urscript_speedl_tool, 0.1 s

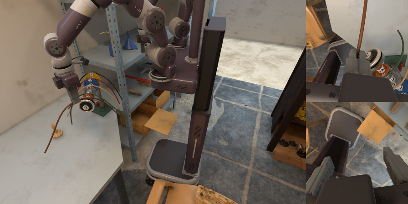R -61 460 1058, 0 100 0, -29 0 96, 94. L -325 434 575, -1 100 -1, -70 0 72, 5. Base. Camera 1599, -2 62 78, 100 3 0

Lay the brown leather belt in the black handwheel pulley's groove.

speedl(in_tool([-0.002, 0.003, 0.000, 0.00, 0.00, 0.00]), a=5) # right
rq_move(0) # right
speedl(in_tool([-0.067, 0.077, -0.053, -0.07, -0.02, 0.68]), a=5) # left
rq_move(255) # left
set_base([0.000, 0.000, 0.00])
